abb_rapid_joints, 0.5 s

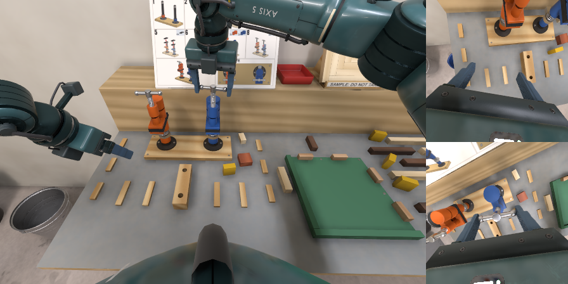R joints 107 6 -93 66 -85 91 70, 556 -1 270, 21 -2 -98, -19 -98 -2, 77. L joints 98 77 -94 133 -104 67 39, 417 253 182, 46 -18 -87, -35 -94 0, 91. Torso joints 369. Base. Head 0 44. Camera 111 0 501, 72 0 -69, 0 -100 0
T_ROB_R: MoveAbsJ [107.2,6.4,-92.7,65.8,-85.3,91.3,70.1], vmax, fine, tool0;
T_ROB_R: g_MoveTo 76.8;
T_ROB_L: MoveAbsJ [97.9,77.2,-94.2,133.4,-104.5,67.4,39.2], vmax, fine, tool0;
T_ROB_L: g_MoveTo 90.8;
Set_torso [368.9];
Set_base [0.0,0.0,0.0];
Set_head [-0.1,43.9];

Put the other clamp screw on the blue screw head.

T_ROB_R: MoveAbsJ [107.6,4.0,-94.1,63.3,-85.3,93.2,83.9], vmax, fine, tool0;
T_ROB_R: g_MoveTo 90.8;
T_ROB_L: MoveAbsJ [97.9,77.3,-94.2,133.5,-104.5,67.5,39.3], vmax, fine, tool0;
Set_base [-0.2,-0.1,0.0];
